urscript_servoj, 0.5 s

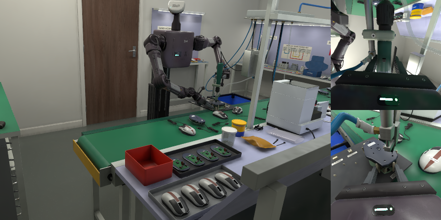R joints 36 9 -115 90 36 -37 -137, 308 218 28, 54 68 -49, 79 -62 1, 49. L joints 78 108 -129 126 16 48 49, 348 223 272, 48 -88 0, 88 48 6, 45. Torso joints 778. Base. Camera 1664 -1310 642, -75 58 -32, 60 80 6
servoj([0.6223, 0.1488, -2.0022, 1.5671, 0.6230, -0.6468, -2.3988]) # right
rq_move(141) # right
servoj([1.3655, 1.8783, -2.2476, 2.2076, 0.2820, 0.8306, 0.8620]) # left
rq_move(150) # left
set_torso([0.778])
set_base([0.000, 0.000, 0.0000])

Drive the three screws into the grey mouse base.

servoj([0.6195, 0.1530, -1.9945, 1.5669, 0.6093, -0.6428, -2.3817]) # right
rq_move(163) # right
servoj([1.3000, 1.8456, -2.2135, 2.1957, 0.3417, 0.8253, 0.8828]) # left
rq_move(158) # left
set_base([0.000, 0.000, -0.0002])
